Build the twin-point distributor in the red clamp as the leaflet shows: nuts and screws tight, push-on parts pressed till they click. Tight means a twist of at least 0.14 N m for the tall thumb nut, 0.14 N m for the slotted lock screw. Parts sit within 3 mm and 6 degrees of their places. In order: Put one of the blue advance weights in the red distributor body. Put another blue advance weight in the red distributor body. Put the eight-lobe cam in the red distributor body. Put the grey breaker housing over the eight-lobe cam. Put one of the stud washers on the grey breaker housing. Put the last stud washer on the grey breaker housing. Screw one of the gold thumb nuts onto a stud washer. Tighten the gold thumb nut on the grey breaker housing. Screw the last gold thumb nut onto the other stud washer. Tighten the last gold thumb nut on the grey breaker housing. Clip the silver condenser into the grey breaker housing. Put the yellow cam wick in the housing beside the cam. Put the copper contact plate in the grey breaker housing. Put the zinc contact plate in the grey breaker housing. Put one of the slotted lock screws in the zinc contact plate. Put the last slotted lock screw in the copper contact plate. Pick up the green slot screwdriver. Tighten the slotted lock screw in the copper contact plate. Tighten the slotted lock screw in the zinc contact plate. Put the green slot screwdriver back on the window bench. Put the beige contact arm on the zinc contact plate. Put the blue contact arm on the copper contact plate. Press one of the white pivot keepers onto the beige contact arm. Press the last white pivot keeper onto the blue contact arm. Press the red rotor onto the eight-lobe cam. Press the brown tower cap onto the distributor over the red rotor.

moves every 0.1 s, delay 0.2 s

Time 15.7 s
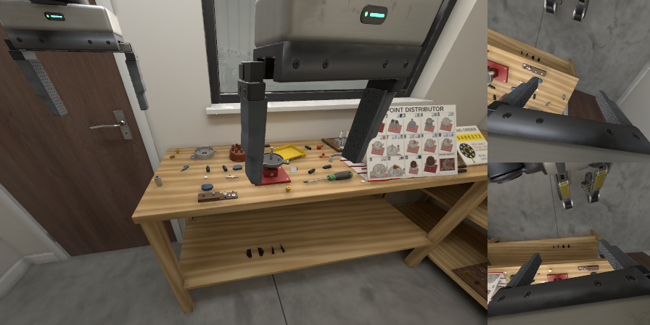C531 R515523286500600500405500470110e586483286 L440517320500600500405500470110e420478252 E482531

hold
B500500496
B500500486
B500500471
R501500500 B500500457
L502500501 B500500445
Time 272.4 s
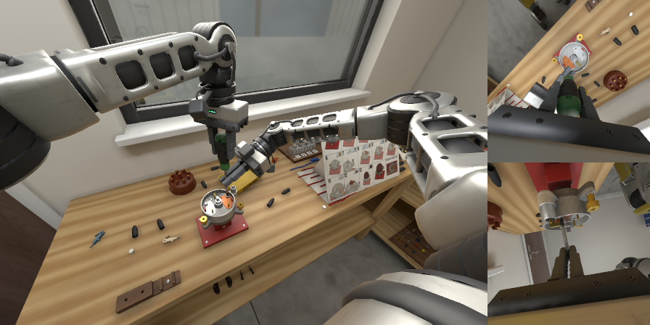C538 R484581330426543448558500418006e580531322 L486558332500600500412499547033e441515277 E473538

hold
hold
hold
L501500500500488500500
L500500500500467500500
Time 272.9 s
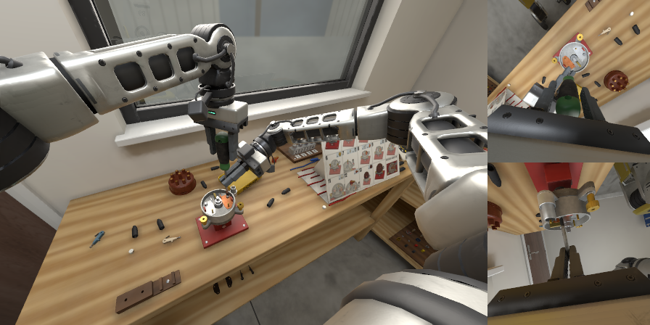C538 R484581330426543448558500418006e580531322 L486559332500600500412500547046e441515277 E473538

L500499500499452500500e502494499
L500499500499447500500
L500500500500447500500
L500500500500446500500
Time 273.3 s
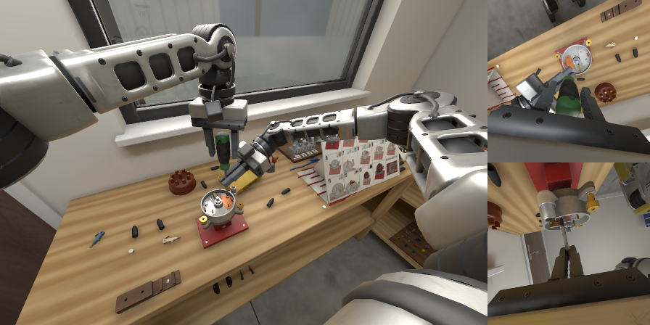C538 R484582330426543448558500418006e580531322 L486559332500600500400500508046e441514277 E473538

L499499500500446500500
L500500500500446500500
L500500500500446500500
L500500500500446500500
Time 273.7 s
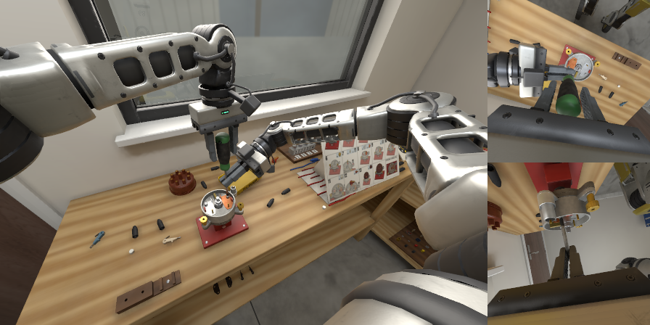C538 R484582330426543448558500418006e580531322 L486559332500600500424500435046e441513277 E473538

L500500500500447500500
L500500500500447500500
L500499500500446500500
L500499500500446500500
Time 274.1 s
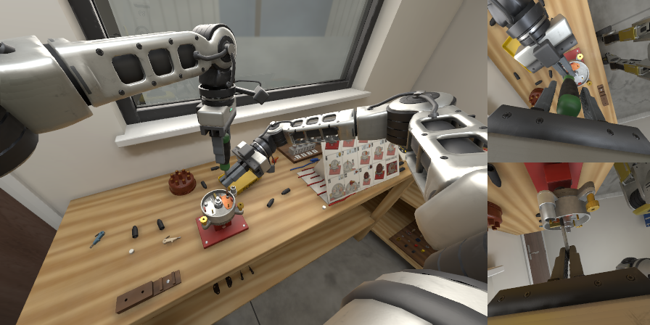C538 R484582330426543448558500418006e580531322 L486559332500600500492500400046e441511276 E473538

L500500500500446500500
L500500500500446500500
L500500500500447500500e502492497
L500499500500447500500
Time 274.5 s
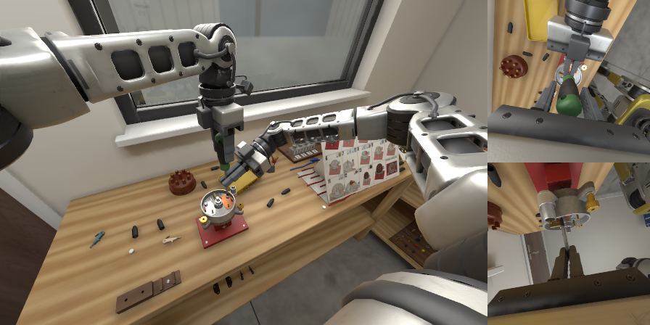C538 R484582330426543448558500418006e580531322 L486559332500600500565500424046e442510276 E473538

L500499500500446500500
L500500500500446500500
L500500500500446500500
L500500500500447499500
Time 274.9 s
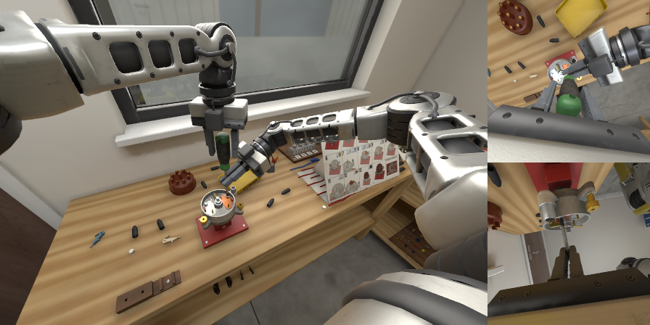C538 R484582330426543448558500418006e580531322 L486558332500600500600500492046e443507275 E473538

L500499500500447500500
L500500500500446500500
L500500500500458500500
L500500499500479500500
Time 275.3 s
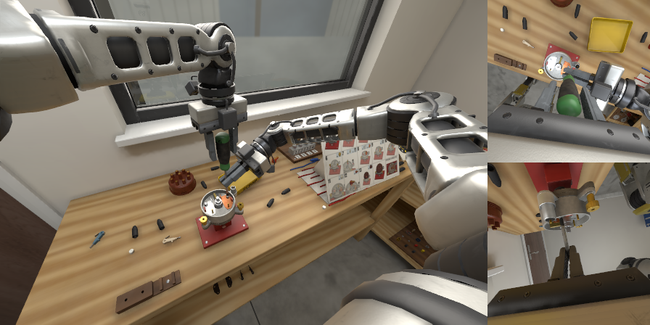C538 R484582330426543448558500418006e580531322 L486558332500600500577500564046e443505274 E473538

hold
L500500500
L500500500500500500460
L500500500500500500460
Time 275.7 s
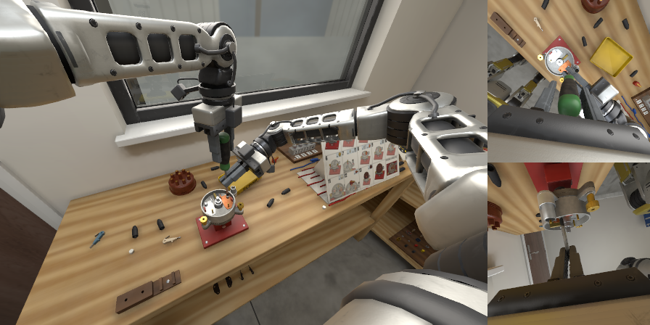C538 R484582330426543448558500418006e580531322 L487558332500600500547500588046e444504274 E473538

L500500500500500500460
L500500500500500500490
L500500500500512500490
L500501500500533500490
